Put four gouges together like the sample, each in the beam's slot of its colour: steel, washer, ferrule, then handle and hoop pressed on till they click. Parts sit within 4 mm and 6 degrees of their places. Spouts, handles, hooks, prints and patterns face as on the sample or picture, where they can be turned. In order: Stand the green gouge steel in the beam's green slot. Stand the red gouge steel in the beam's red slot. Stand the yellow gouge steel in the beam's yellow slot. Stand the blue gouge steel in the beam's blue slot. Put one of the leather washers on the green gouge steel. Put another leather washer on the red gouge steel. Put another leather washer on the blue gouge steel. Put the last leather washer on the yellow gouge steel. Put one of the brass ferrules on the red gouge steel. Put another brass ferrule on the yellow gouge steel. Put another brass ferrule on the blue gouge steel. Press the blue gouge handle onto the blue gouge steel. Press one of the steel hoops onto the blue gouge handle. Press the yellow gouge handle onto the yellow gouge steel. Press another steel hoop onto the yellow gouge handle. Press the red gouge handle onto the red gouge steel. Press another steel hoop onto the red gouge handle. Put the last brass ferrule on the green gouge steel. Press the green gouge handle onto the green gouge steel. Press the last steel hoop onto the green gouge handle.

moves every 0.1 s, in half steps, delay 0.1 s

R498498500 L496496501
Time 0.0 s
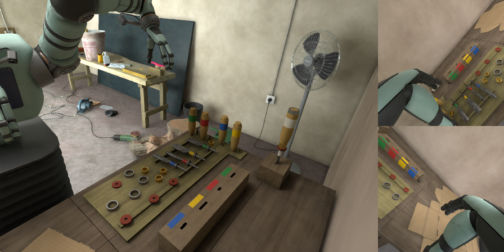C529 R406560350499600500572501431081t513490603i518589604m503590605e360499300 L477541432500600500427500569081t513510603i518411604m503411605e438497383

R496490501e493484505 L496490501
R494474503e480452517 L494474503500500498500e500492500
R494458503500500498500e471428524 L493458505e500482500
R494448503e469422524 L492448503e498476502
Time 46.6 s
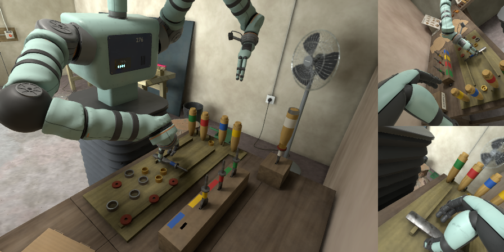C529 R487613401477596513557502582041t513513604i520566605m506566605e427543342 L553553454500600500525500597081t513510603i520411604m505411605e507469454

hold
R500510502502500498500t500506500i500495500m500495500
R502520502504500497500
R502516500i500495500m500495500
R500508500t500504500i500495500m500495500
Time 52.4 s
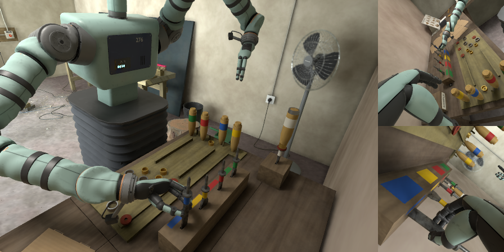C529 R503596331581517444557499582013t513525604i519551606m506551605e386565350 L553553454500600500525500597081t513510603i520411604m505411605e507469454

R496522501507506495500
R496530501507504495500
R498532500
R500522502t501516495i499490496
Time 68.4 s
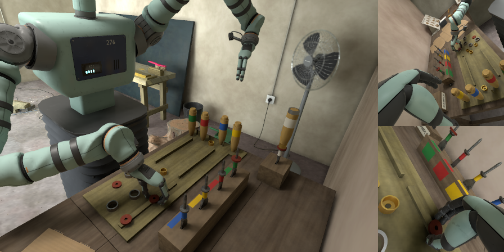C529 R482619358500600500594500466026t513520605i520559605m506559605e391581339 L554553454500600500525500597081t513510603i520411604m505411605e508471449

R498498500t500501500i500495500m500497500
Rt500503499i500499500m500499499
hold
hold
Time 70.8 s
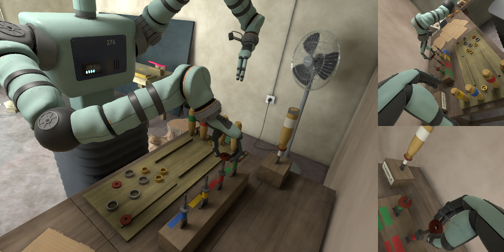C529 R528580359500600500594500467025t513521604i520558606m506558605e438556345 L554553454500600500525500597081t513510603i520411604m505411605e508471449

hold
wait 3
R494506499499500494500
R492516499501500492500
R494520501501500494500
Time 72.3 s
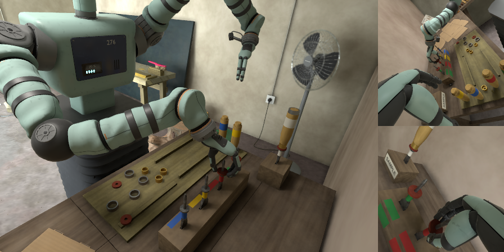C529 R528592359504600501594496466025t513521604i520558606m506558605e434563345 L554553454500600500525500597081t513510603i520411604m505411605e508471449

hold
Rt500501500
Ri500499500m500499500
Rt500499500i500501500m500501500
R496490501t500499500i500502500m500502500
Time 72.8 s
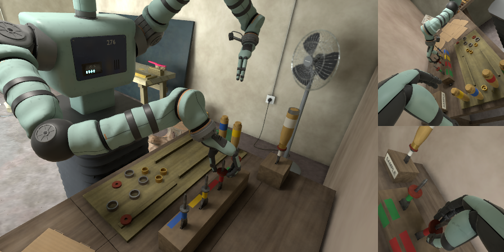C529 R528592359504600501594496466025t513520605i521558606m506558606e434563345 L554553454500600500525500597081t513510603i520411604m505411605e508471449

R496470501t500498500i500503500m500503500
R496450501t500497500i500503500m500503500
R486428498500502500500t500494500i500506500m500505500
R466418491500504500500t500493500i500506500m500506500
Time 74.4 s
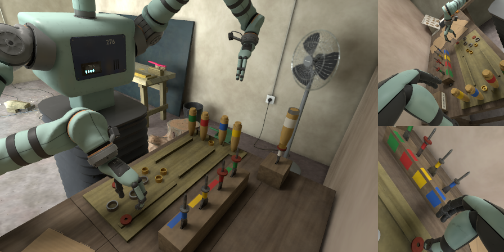C529 R468606341501600500587499451043t512512605i520567606m506567606e377574333 L553553454500600500525500597081t513510603i520411604m505411605e508471449

R486550498
R496532499
R498514500
R498502502
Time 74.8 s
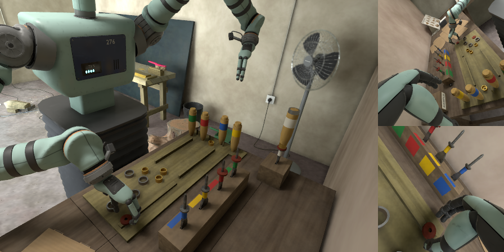C529 R467615340500600500587500451043t512512605i520567606m506567606e373576335 L554553454500600500525500597081t513510603i520411604m505411605e508471449

hold
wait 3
R500498502
R500496502
R500496502
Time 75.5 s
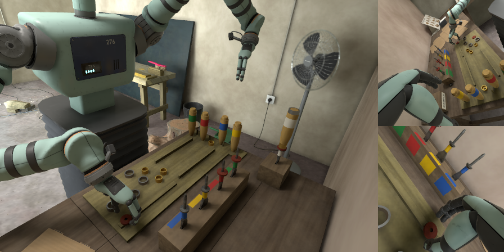C529 R467615340500600500587500451043t512512605i520567606m506567606e373576335 L553553454500600500525500597081t513510603i520411604m505411605e508471449

hold
hold
R498510500t500503500i500497500m500497500
R498520500500502500500t500505500i500495500m500494500
R498516500t500505500i500495500
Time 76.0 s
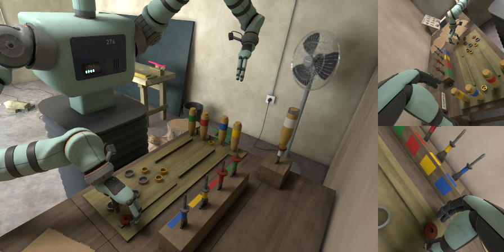C529 R467616340500600500587500451042t512512605i520566606m506566606e374577336 L553553454500600500525500597081t513510603i520411604m505411605e508471449

R498508500t500505500i500494500m500494500
Rt500505500i500494500m500494500
Rt500505500i500494500m500494500
Rt500505500i500494500m500494500
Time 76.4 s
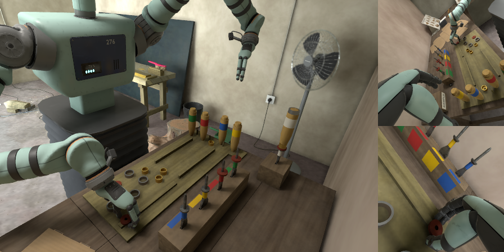C529 R467619340500600500587500450027t513519605i520558606m506558606e373578337 L553553454500600500525500597081t513510603i520411604m505411605e508471449

Rt500500499i500494500m500496500
Rt500503499i500498499m500499499
hold
R498494500m500500499
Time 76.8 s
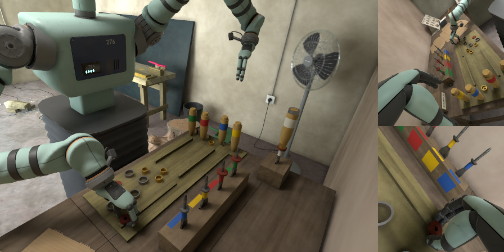C529 R467619340500600500587500450024t512518605i520554606m506555606e373578337 L553553454500600500525500597081t513510603i520411604m505411605e508471449

R498480500
R500462502
R504438501
R508416499
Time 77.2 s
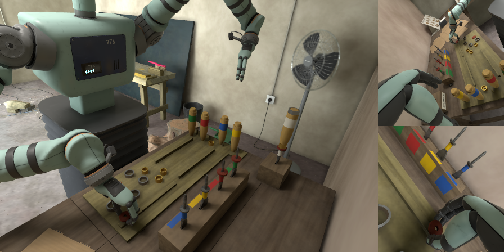C529 R467615340500600500587500450024t512519604i520556605m506556605e374577336 L553553454500600500525500597081t513510603i520411604m505411605e508471449

R521402493
R535398489
R549402487
R560408484
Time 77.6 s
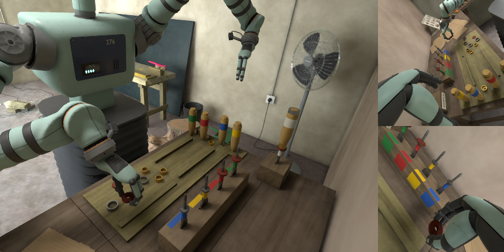C529 R472595339500600500587500451024t512519604i520556605m506556605e382570329 L553553454500600500525500597081t513510603i520411604m505411605e508471449

R572420480
R582432477
R586450476
R582470477498500498500
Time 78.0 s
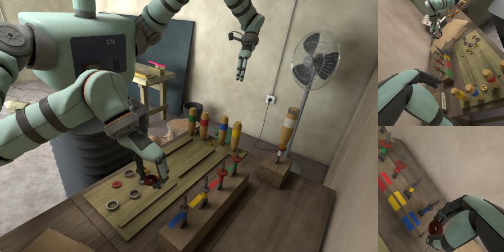C529 R490577334500600501587501451024t512519604i520556605m506556605e405558326 L554553454500600500525500597081t513510603i520411604m505411605e508471449

R564498481
R545520488
R523526493
R506522497
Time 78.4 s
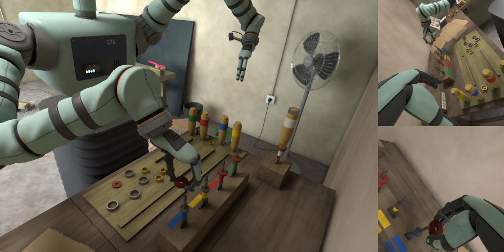C529 R502577330500600500587500451024t512519604i520556605m506556605e413557328 L554553454500600500525500597081t513510603i520411604m505411605e508471449

R498512500
hold
hold
Rt501503500
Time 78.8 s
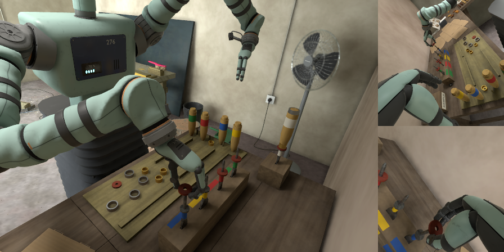C529 R504580330500600500587499451024t512519604i520556605m506556605e413559329 L553553454500600500525500597081t513510603i520411604m505411605e508471449

R496500501
R498506500
R500514500498500500500
R500520500
R498524502
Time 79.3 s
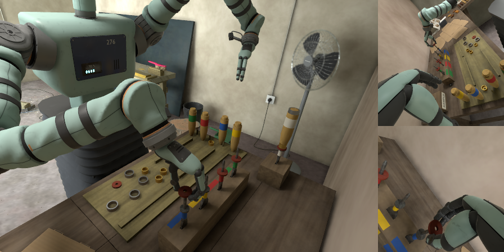C529 R504582329500600499587499451024t513519605i520556605m506556605e413560329 L554553454500600500525500597081t513510603i520411604m505411605e508471449

R498530502
R498536502
R498530500
R498518500
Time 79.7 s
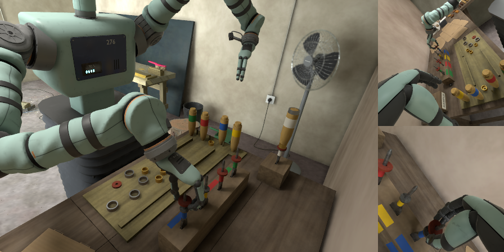C529 R504589330500600499587499451024t513519605i520556605m506556605e412563331 L554553454500600500525500597081t513510603i520411604m505411605e508471449

R498506502
R498500502
hold
hold
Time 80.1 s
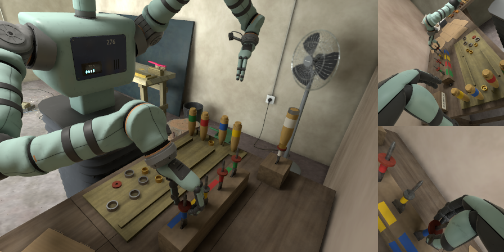C529 R504592330500600499587499451024t513519605i520556605m506556605e411565331 L554553454500600500525500597081t513510603i520411604m505411605e508471449

Rt500502500i500499500
R498498500t500501500m500499500
R496496501t500499500i500501500m500501500
R496490501t500499500m500502500
R498474502t500498500i500502500m500503500
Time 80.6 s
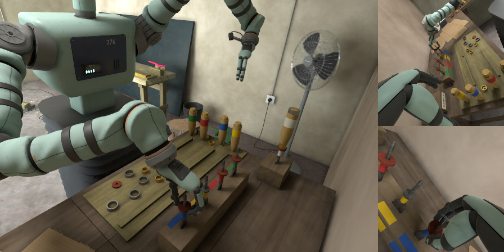C529 R504592330500600499587499451025t513518605i520556605m506556605e411565331 L554553454500600500525500597081t513510603i520411604m505411605e508471449

R498458502t500497500i500503500m500503500
R496440503t500494500i500507500m500507500
R495430505t500496500i500507500
R482444515
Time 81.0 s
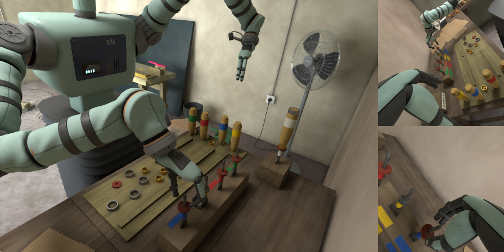C529 R503582330500600499587499451035t513514605i520561605m506562605e413560329 L554553454500600500525500597081t513510603i520411604m505411605e508471449

R469466524
R471490522
R480502515
hold
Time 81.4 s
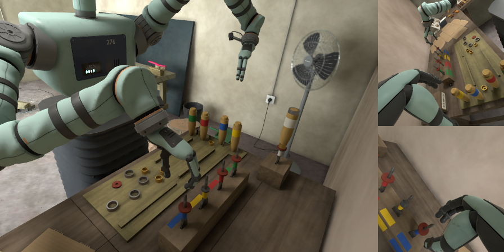C529 R499577334500600499587499451039t513513605i520565605m506565605e411559328 L554553454500600500525500597081t513510603i520411604m505411605e508471449

R496500503
hold
hold
hold
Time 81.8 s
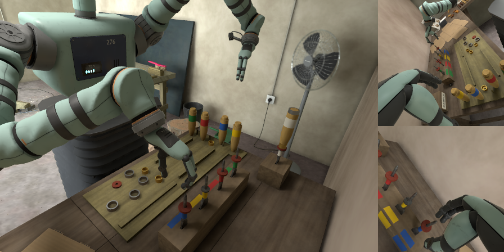C529 R498577334500600499587499451039t513513605i520565605m506565605e410559328 L554553454500600500525500597081t513510603i520411604m505411605e508471449

Rt500498500i499504501m499497498
Rt500491501i497512501m499485490
Rt500482500i496519500m499474474
Rt500480498i495519497m500478467
Rt500485497i495512497m501488469
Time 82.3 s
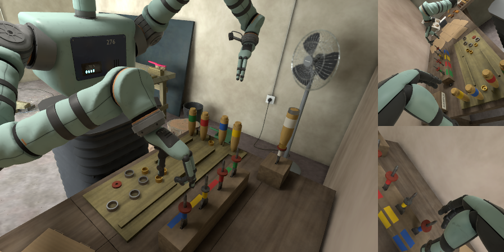C529 R498577334500600499587499451049t512501606i517581606m504544588e410559328 L554553454500600500525500597081t513510603i520411604m505411605e508471449

hold
hold
Rm500499497
hold
hold
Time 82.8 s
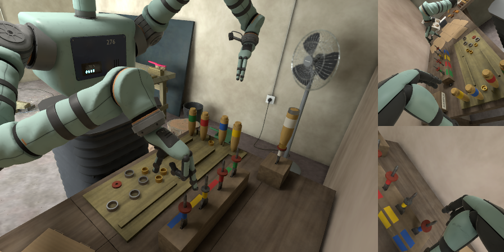C529 R498577334500600499587499451059t512490603i513587605m505537563e410559328 L554553454500600500525500597081t513510603i520411604m505411605e508471449

hold
R496496503t500502501i500499500
R487488510500494500500t501509500i500494500
R474484520502488500500t501514496i500489493
R451498539504482499500t500515489i500489490
R429516558506476499500t500512487i500490486
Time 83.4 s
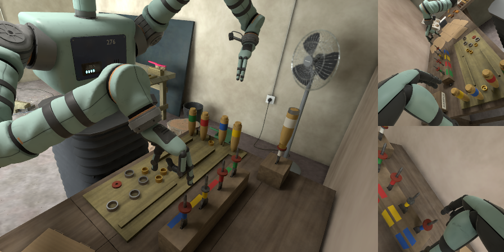C529 R495576336500600499589499455047t513498603i513579605m505536562e408559327 L554553454500600500525500597081t513510603i520411604m505411605e508471449

R417534568506472499500t500510491i500492492e428538504
R411546571506472501500t500500499i500500499m500500499e421544513
R413552571506474501500t500499500i500500499m500501500e418542519
R415558570506474501500t500502499i500502500e415542526
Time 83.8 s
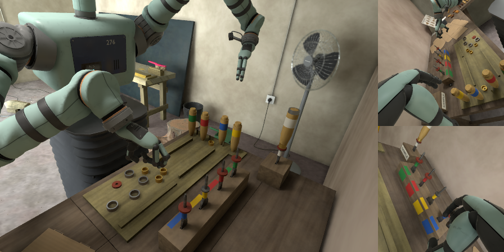C529 R479583350501600503596500472029t513511592i513568593m505536562e393566327 L553553454500600500525500597081t513510603i520411604m505411605e508471449

R419568570506474501500t500505498i500499499m500500499
R424574565506476501500t500504498
R431578558504480499500t500501499i500496499m500499500
R442580548504482499500i500500499
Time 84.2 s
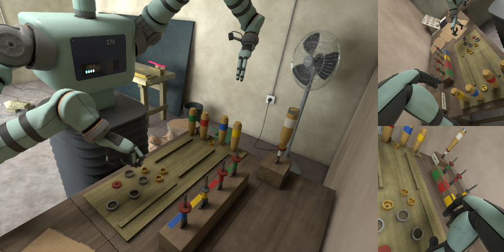C529 R461597365500600507600500491027t513513591i513569592m505537561e373575334 L553553454500600500525500597081t513510603i520411604m505411605e508471449

R460576534504486501500t499500500i500501500m500500499
R476566519i500498500m500501500
R487548510500498500500m500500499
R495532505i500497499
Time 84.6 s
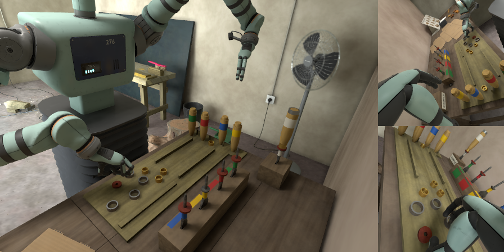C529 R452614372500600509600500500027t513513591i513568592m505537561e360581344 L553553454500600500525500597081t513510603i520411604m505411605e508471449

R498514502t501500500m500500501
hold
hold
R500510498t500502500i500498501
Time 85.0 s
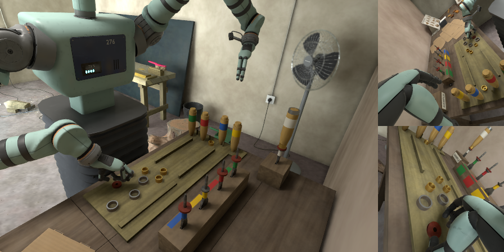C529 R451619373500600509600500501025t513513591i513565591m505537562e358582346 L553553454500600500525500597081t513510603i520411604m505411605e508471449

R502522498t500504500i500495501
R500520498
R498510500i501495500
Rt501502500i501494500
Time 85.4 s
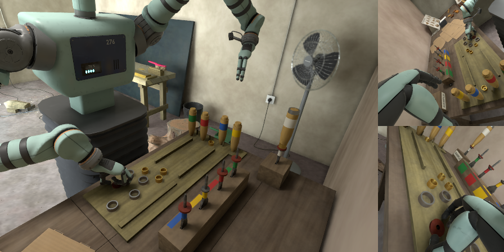C529 R452622372500600509600500501020t513516591i514561592m505537562e358582347 L553553454500600500525500597081t513510603i520411604m505411605e508471449

hold
Rt500503500i500495500
Rt500501500i500499500
Rt499500499i500499499m500500499
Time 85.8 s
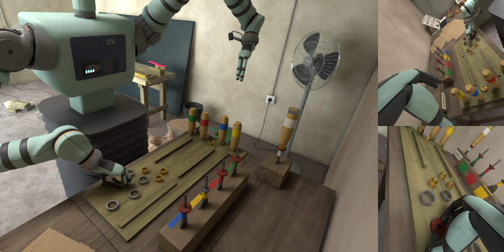C529 R451623372500600509600500501015t514518591i514556592m505537562e358582347 L553553454500600500525500597081t513510603i520411604m505411605e508471449

hold
Rm500500498
hold
R500494502
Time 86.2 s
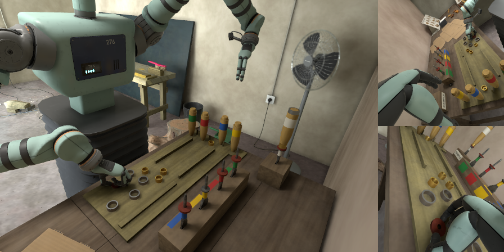C529 R451623372500600509600500501016t513518590i514556591m505537560e358583347 L553553454500600500525500597081t513510603i520411604m505411605e508471449

R500478500
R502456500t501501500i500499500
R513432494
R528412486
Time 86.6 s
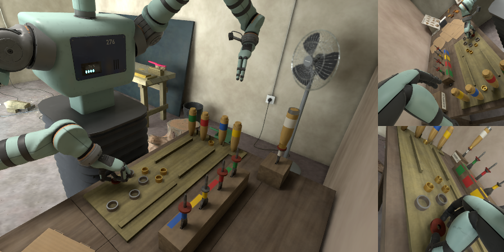C529 R452617372500600509600500501016t514518590i514556591m505537560e359581345 L553553454500600500525500597081t513510603i520411604m505411605e508471449

R552408479
R571412470e594474451
R584422464
R592430461
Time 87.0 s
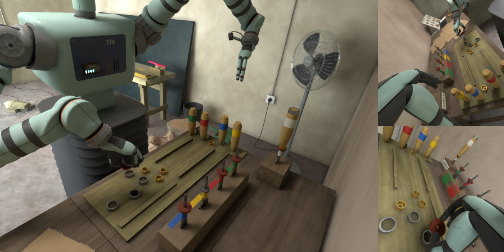C529 R468596365500600509600500501016t514518590i514556591m505537560e380574332 L554553454500600500525500597081t513510603i520411604m505411605e508471449

R595438459
R599446456
R601454456e593472499
R603460455e592474507
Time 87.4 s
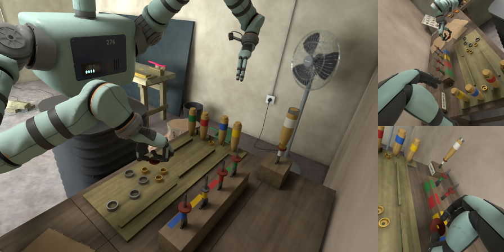C529 R487585357499600509600501501016t514518590i514556591m505537560e396567328 L554553454500600500525500597081t513510603i520411604m505411605e508471449

R599468456e586472512
R593476459e581474517
R582488462
R563500471
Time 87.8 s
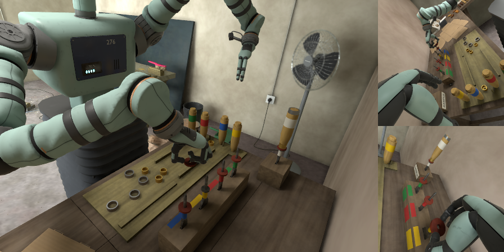C529 R509579348499600510600501501016t514518590i514556591m505537560e416561331 L554553454500600500525500597081t513510603i520411604m505411605e508471449

R536512483
R513518492
R499514496
hold
